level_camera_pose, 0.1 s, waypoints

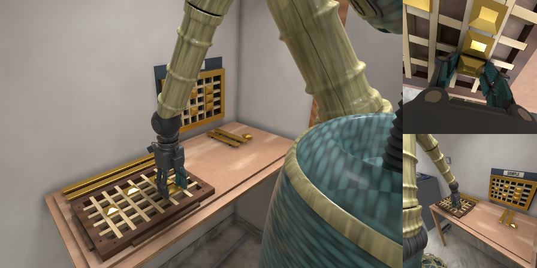R -111 480 655, -1 100 1, 75 0 66, 59. Camera 533, -1 41 91, 100 3 0
R472620414499600501575500566059

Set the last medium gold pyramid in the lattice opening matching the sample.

R472617414500600500575500566059
